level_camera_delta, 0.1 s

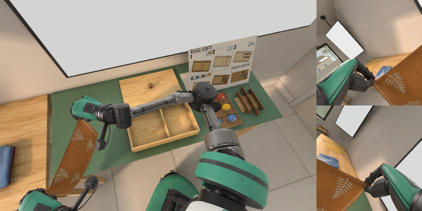R -294 576 250, -51 84 17, -80 -54 25, 0, tips 15 36 125, 25 48 125, 9 50 127, -10 43 56, -22 42 51. L -352 573 -12, -52 84 18, 80 55 -25, 0, tips 14 -38 125, 24 -48 125, 7 -50 127, -10 -43 56, -22 -42 51. Base. Camera 909, 1 89 46, 100 -1 0

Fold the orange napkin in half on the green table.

R504500529500490502500t501516494i497494497m497491495r500500500l501499500 L532500524500497502500t502484495i497507498m499509495r500500500l501501501 B500500500
